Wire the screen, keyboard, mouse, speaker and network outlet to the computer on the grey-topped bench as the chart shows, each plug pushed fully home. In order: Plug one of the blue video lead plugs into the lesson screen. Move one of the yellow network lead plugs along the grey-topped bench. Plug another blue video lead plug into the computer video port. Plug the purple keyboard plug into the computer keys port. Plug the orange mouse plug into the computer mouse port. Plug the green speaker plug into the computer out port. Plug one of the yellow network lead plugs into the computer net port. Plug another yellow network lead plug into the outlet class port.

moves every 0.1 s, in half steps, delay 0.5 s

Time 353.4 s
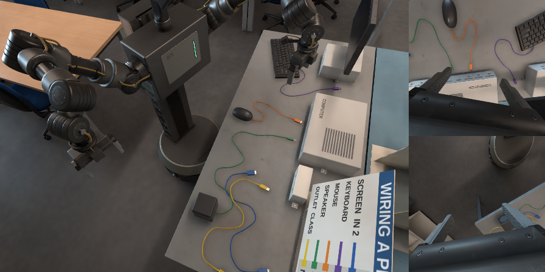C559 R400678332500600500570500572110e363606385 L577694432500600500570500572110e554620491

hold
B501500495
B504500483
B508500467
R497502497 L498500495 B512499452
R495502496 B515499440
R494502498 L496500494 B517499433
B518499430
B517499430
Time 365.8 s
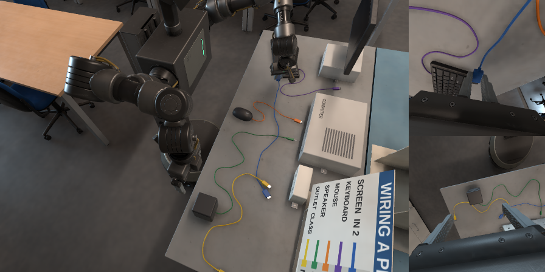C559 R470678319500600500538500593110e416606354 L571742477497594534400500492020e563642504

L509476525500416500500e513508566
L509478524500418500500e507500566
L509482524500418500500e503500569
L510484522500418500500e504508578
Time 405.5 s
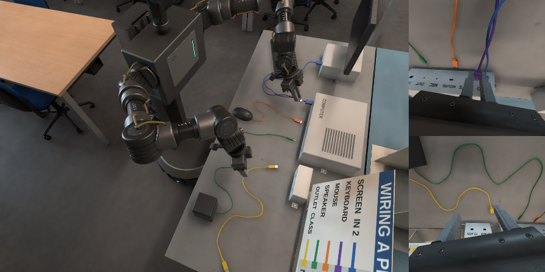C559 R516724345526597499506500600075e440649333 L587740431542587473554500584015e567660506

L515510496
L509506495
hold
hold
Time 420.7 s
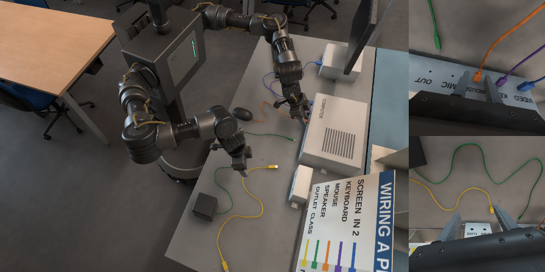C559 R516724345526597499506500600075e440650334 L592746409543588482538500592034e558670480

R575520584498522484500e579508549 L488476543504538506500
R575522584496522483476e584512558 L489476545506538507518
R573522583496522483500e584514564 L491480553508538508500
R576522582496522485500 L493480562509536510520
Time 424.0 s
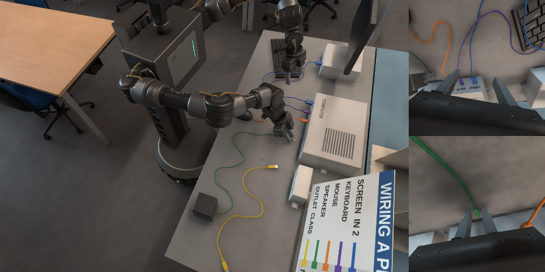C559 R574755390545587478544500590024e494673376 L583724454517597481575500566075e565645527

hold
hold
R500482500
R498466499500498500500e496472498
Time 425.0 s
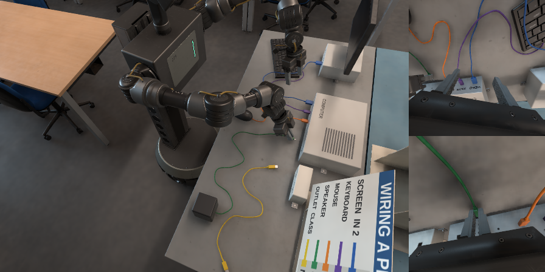C559 R574751390545587479543500590008e493669375 L584724454517597481575500566075e565645527

R510500496
hold
hold
hold
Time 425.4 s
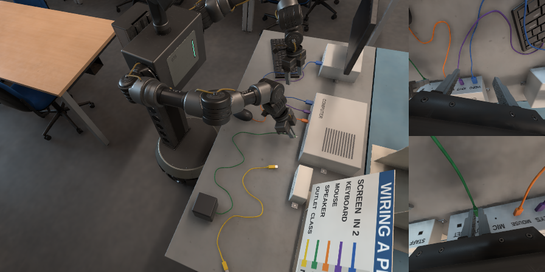C559 R575745389546587481538500593008e492666374 L583724454517597481575500566075e565645527

hold
R500500500
R502500496
R504500491
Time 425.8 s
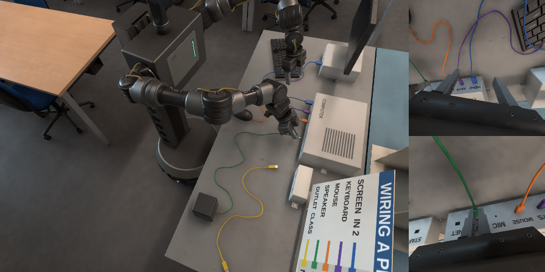C559 R577745388546587481538500593008e493667375 L583724454517597481575500566075e565645527

R505502489
R507502490
R508500492
R509498493
R509500495
R510500496
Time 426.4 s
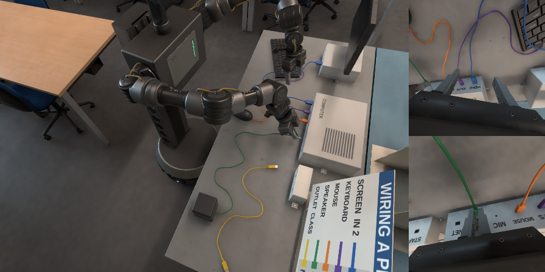C559 R577746387546587481538500593008e493667375 L583724454517597481575500566075e565645527

R510500496
R513500495
R516500494
R516500494
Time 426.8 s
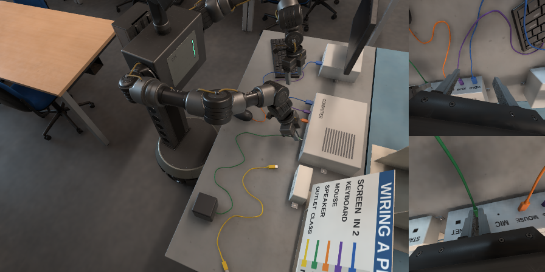C559 R579746385546587481538500593008e493668376 L583724454517597481575500566075e565645527

R518502493
R521502492
R524502491
R521500492
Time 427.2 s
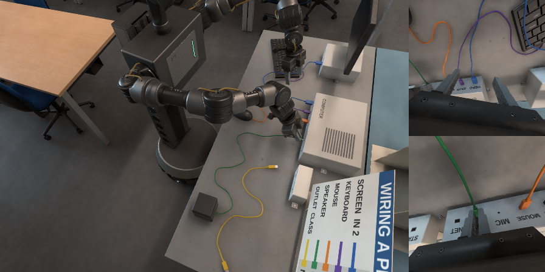C559 R581746384546587481538500593008e494668377 L583724454517597481575500566075e565645527

R503502499500500500500
R503502499499500497500
hold
hold
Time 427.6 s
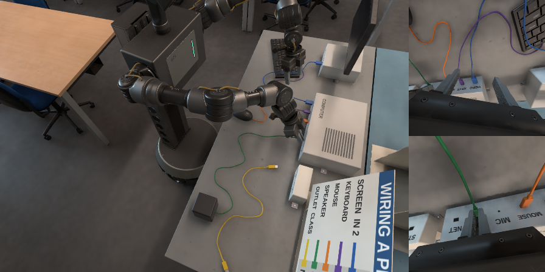C559 R582746384545587481538500593008e495669379 L583723454517597481575500566075e565645527

hold
hold
R502500501499500497500
R499500502
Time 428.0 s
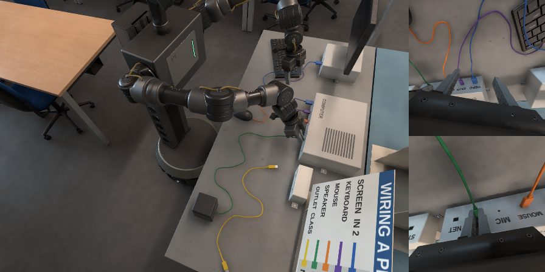C559 R582746384545587481538501593008e495669379 L584724454517597481575500566075e565645527

R497500503501500498500
hold
hold
R497500501500500500519 L498498499
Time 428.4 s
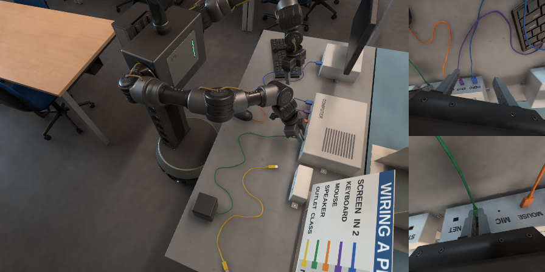C559 R582746384545587481538501593008e495669379 L583724454517597481575500566075e565645527

hold
hold
R497500501
R499500502 L499500502
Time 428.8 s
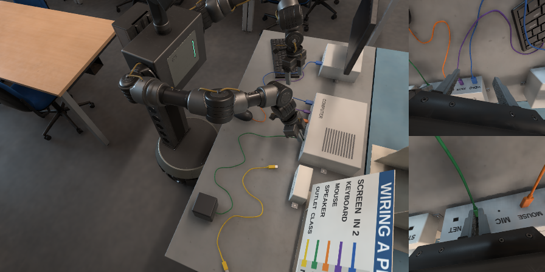C559 R582746384546586481538500592008e495669378 L584724454517597481575500566075e565645527

hold
hold
hold
R488482503
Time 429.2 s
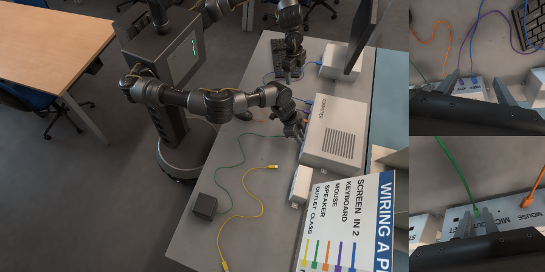C559 R582746384546586481538500592027e494669377 L583724454517597481575500566075e565645526

R475464502
R452454490501496503500
R432456471502490505503
R416468451503480508500e437458414
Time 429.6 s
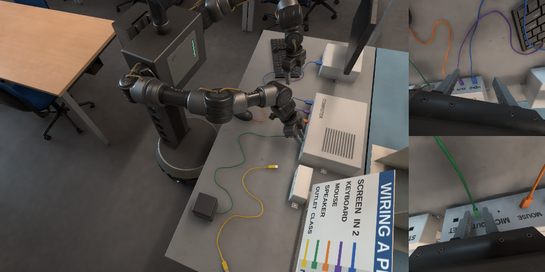C559 R582746384546586481538500592027e494669378 L583724454517597481575500566075e565645527

R411482438503472512506
R411494434504468515500
R412498432504466515500
R415504429503468514500
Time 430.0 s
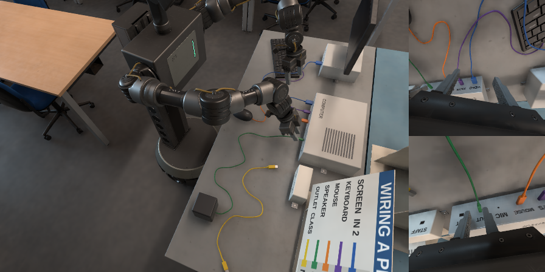C559 R573738383546587482535500594027e488662369 L583724454517597481575500566075e565645527

R418510428503472514500e429494442
R433518439502480512500
R451522451501488507503
R476524470
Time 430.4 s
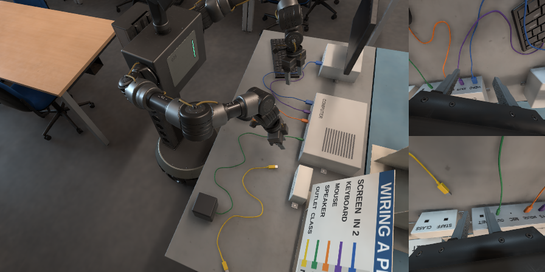C559 R555735370541591494515500599033e473658351 L583724454517597481575500566075e565645527

R495522487499498502500
R506522496
R509518499
R504510500
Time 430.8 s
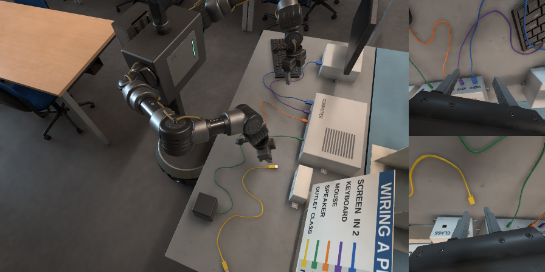C559 R541739357535594500500500600034e460658341 L583724454517597481575500566075e565645527

hold
R500500500
hold
hold
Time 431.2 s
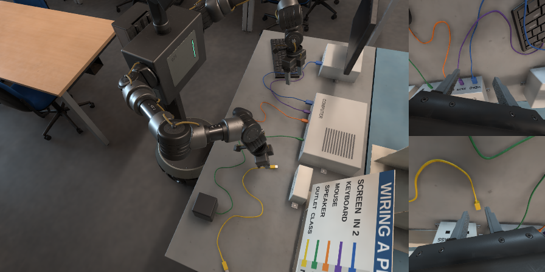C559 R541743356534594501499500600036e461661340 L583724454517597481575500566075e565645527

hold
R508518501500500500495 L500500500
R516538503501500498493
R523550501
R523548501
R519536502
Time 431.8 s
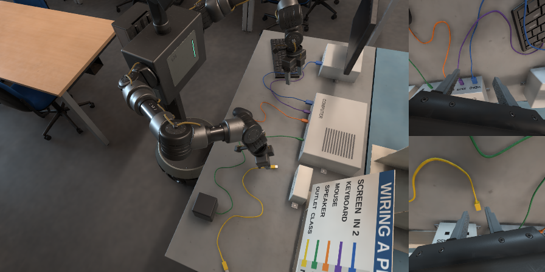C559 R542743356534594500499500600036e461661341 L583724454517597481575500566075e565645527

R511524500
R504510500
R502504501
hold
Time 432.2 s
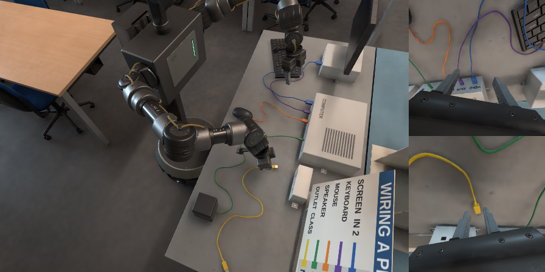C559 R545751356534594501499499600029e465668342 L583724454517597481575500566075e565645527

R500500500500500500471
hold
hold
hold
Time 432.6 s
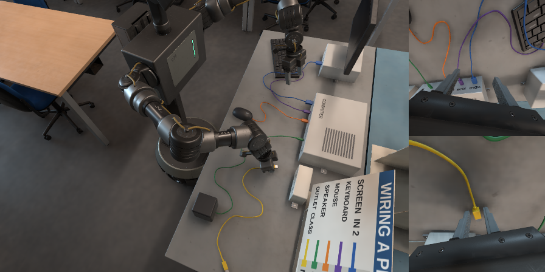C559 R547755356534594501499500600029e467670343 L583724454517597481575500566075e565645527

hold
hold
hold
hold
R495480502e497480501
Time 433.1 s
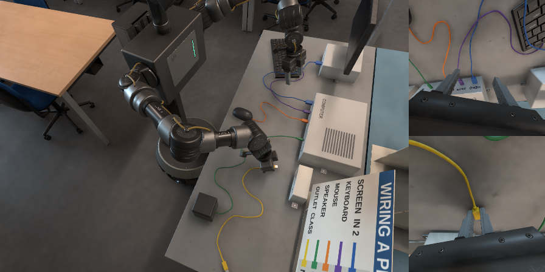C559 R547755356534594501499500600014e467670343 L583724454517597481575500566075e565645527

R495460507
R507452525500508500500
R520458545500516500500
R535472561499526502500
R543486562499534502500
R549496564500538500500
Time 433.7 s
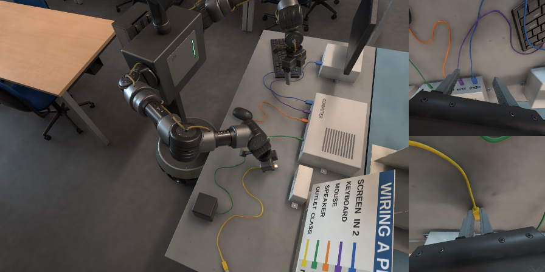C559 R547750357535594501499500600014e466667343 L583724454517597481575500566075e565645527

R551500559498536499500e564500573
R553502549498528499500
R554504536498520499500
R542506520500512500500
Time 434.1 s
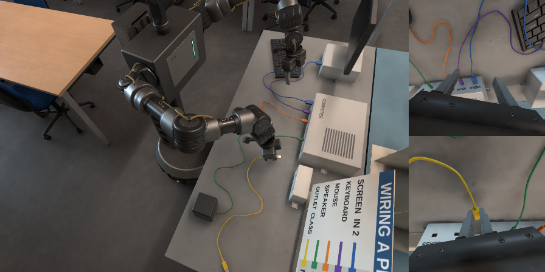C559 R553746367534594495516500599014e474664351 L583724454517597481575500566075e565645527

R530504506
R522504494
R518504493
R510502496
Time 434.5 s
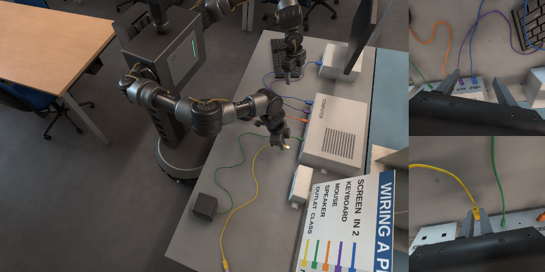C559 R564746377532594487536500593014e487665365 L583724454517597481575500566075e565645527

hold
hold
hold
hold
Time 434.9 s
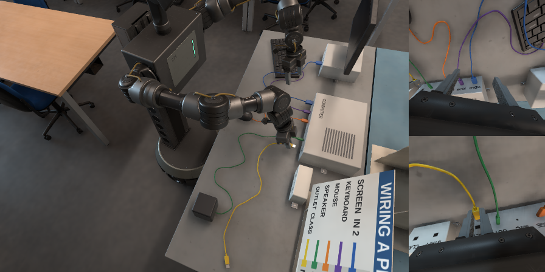C559 R569747377531594487538500592014e491667371 L583724454517597481575500566075e565645527

R500500500
hold
hold
hold
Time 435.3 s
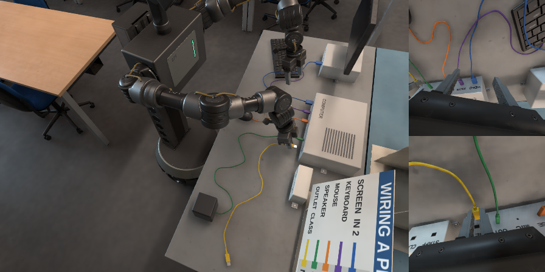C559 R570747377532594487538500592014e491667371 L583724454517597481575500566075e565645527

R502500496
R505498493
R506498492
R506498492
R507498490
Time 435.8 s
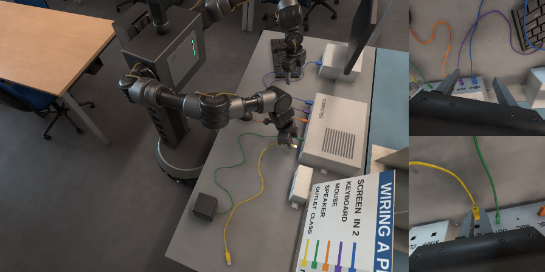C559 R570747377532594487538500592014e491667371 L583724454517597481575500566075e565645527

R508498491
R508498492
R508498492
R508500492
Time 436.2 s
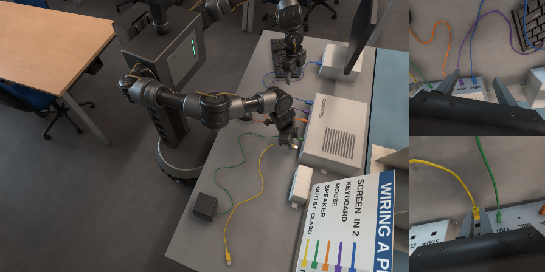C559 R571747376532594487538500592014e491667372 L583724454517597481575500566075e565645527

R508500492
R509500493
R510498496
R510500496
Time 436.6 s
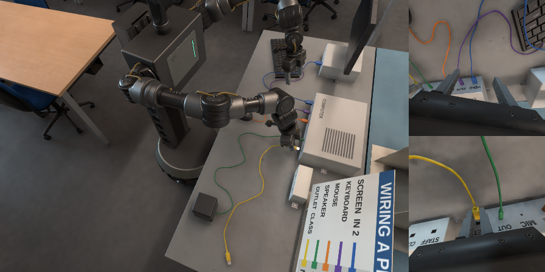C559 R572747374532594487538500592014e492668373 L583724454517597481575500566075e565645527

R513500495
R516500494
R516500494
R516500494499500497500
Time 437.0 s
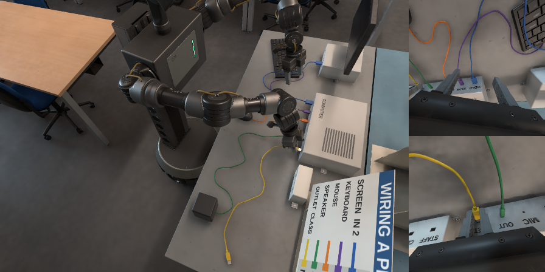C559 R574747372532594487538500592014e493669375 L583724454517597481575500566075e565645527

R519500491
R524500491
R521500492
R503502499499500497500
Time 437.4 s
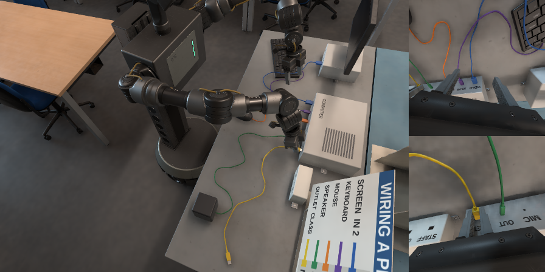C559 R576746372531594487538500593014e495670378 L583724454517597481575500566075e565645527

hold
hold
hold
hold
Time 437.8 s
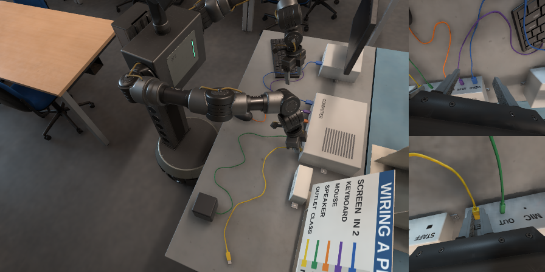C559 R577746371530595487538500593014e496671381 L583723454517597481575500566075e565645527

hold
R500500500499500497500
R497500501
R497500503
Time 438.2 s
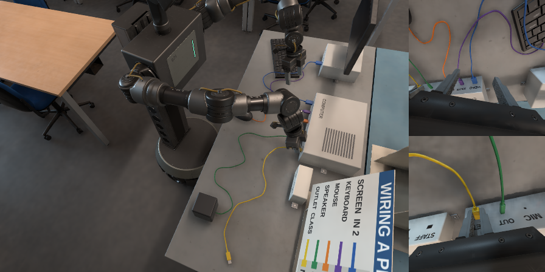C559 R577747371531594487538500593014e495670379 L583724454517597481575500566075e565645527

hold
R496500500 L498498499
hold
hold
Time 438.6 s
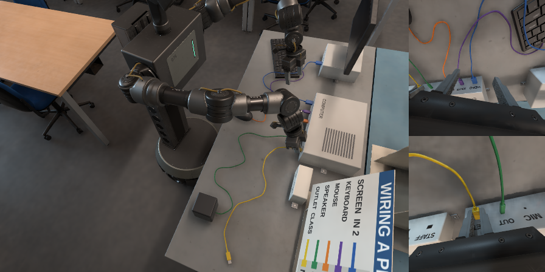C559 R577747371532594486538500592014e494670377 L583724454517597481575500566075e565645527

R500498500500500500500
hold
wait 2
R498498499500500500519
hold
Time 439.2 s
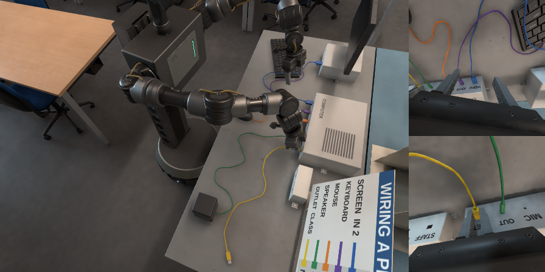C559 R577747371533594486538500593014e494670377 L584724454517597481575500566075e565645527

hold
hold
hold
hold
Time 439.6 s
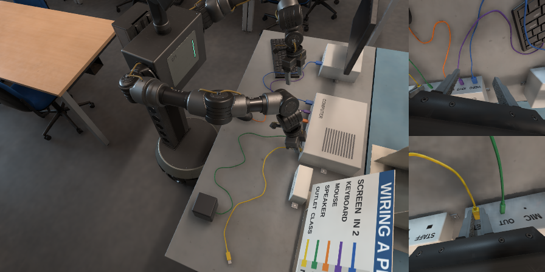C559 R577747371532594486538500593018e494670377 L583724454517597481575500566075e565645526

R488482503
R473462502
R454450480
R437454454502500501500
R426468429
R423482415e428474415
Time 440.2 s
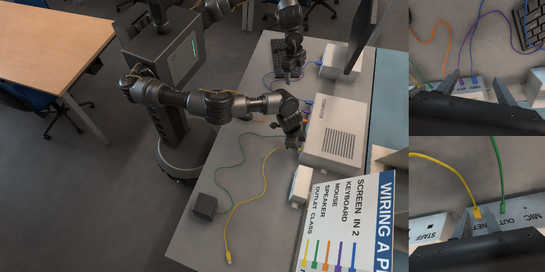C559 R576746371532594486538500593033e493669376 L583724454517597481575500566075e565645527

R423494411e427484421
R426496410
R426498410499506502500
R426500408499512502500
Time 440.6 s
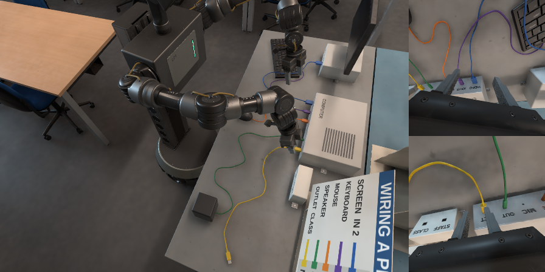C559 R566737366533594487538500593033e483662361 L583724454517597481575500566075e565645527

R427500406500522500500 L500500500
R425500405500532500500e437498458
R424500407499540502500e444496468
R424500407499546502500e451500473
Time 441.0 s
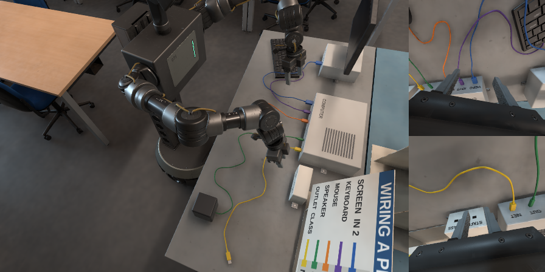C559 R551736348532594487538500592033e468660346 L583724454517597481575500566075e565645527

R424502407502550501500e456506475
R425500405502552501503e461506479
R423500404499552502500e466504483
R423500406499552502500e467504486
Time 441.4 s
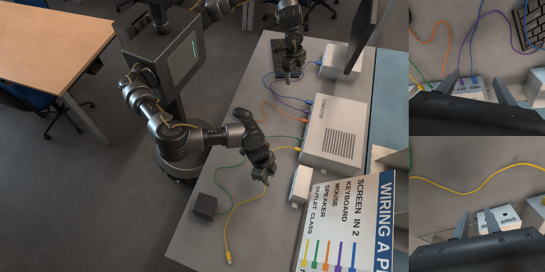C559 R536736329529594481554500584033e455660337 L583724454517597481575500566075e565645527

R424502409500550500500e471502487
R426502410500546500500e474506489
R426506408499540502500
R434512411499532502500
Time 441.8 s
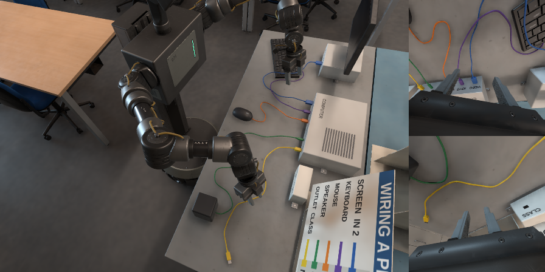C559 R520736309520594473580500560035e446661333 L583724454517597481575500566075e565645527

R447518425498522499500
R464522446498512499500
R482520466
R493518480
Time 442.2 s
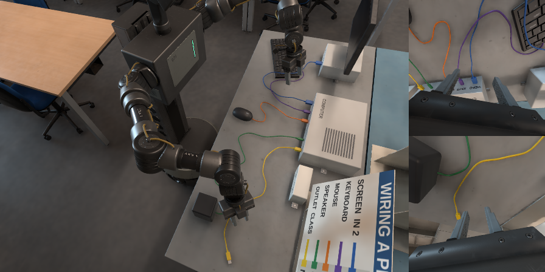C559 R504736291510594468595500530036e441662330 L583724454517597481575500566075e565645527

R500518489
R501516492
R501510494
R501504498
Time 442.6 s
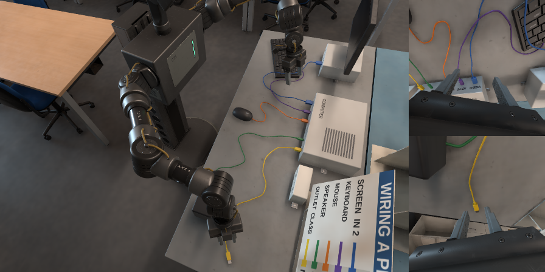C559 R494740277505594467599500516036e439666329 L583724454517597481575500566075e565645527

hold
hold
hold
hold
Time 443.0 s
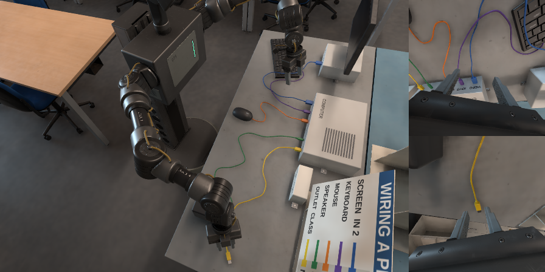C559 R494743274505594467599500516036e440668329 L583724454517597481575500566075e565645527

R501518492500500500495
R505536483500498500493
R506548476
R506546476
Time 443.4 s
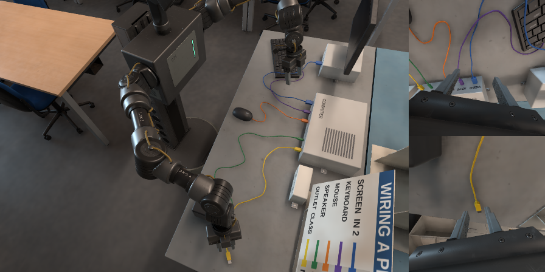C559 R494744274505594467599500516036e440668329 L583724454517597481575500566075e565645527

R503536482
R503522488
R500510496
hold
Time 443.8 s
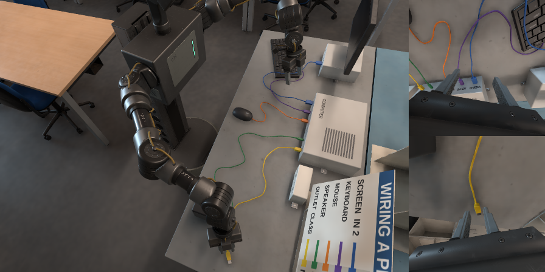C559 R495750271506594467599500517029e444673330 L583724454517597481575500566075e565645527

hold
R500500500500500500471
hold
hold
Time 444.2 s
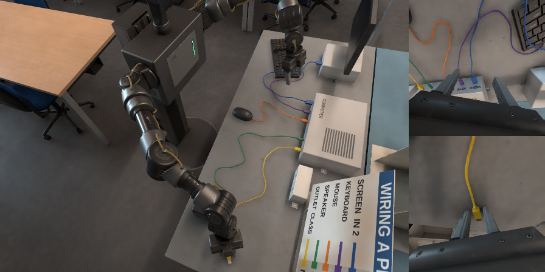C559 R495755268505594467599500517029e447677331 L583724454517597481575500566075e565645527

hold
hold
hold
hold
hold
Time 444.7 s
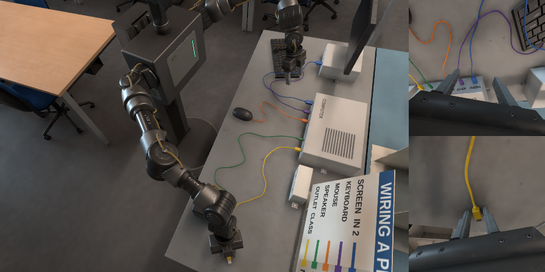C559 R495755268506594467599500517016e447677331 L583724454517597481575500566075e565645527

R499482508
R500464522e473466493
R512450544500494500500e468454493
R526452567500488500500
R547462583500480500500
R556478587500472500500
